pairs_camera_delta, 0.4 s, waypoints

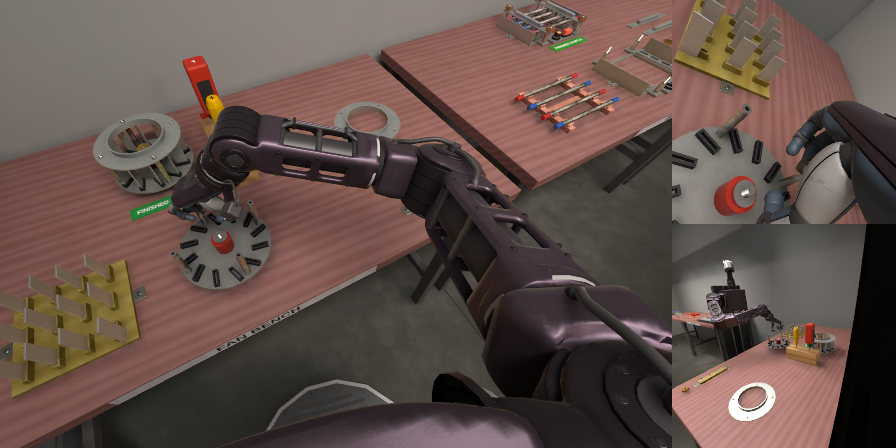R -219 -6 533, -1 52 85, -100 -3 1, 22, tips 13 16 91, 13 63 92, 5 37 63, -9 34 55, -18 33 50. Base. Head -14 56. Camera 558, 0 -55 -83

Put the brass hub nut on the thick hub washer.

position x=+0 y=-2 z=-3 rotation rx=-0.1 ry=+0.0 rz=+0.0 grip=+3 thumb thumb_x=+1 thumb_y=-3 thumb_z=+5 index index_x=+0 index_y=+6 index_z=+6 middle middle_x=-1 middle_y=+1 middle_z=+9 ring ring_x=+0 ring_y=+0 ring_z=+0 little little_x=+1 little_y=+0 little_z=+0 | base forward=+0 left=+0 turn_left=+0.0
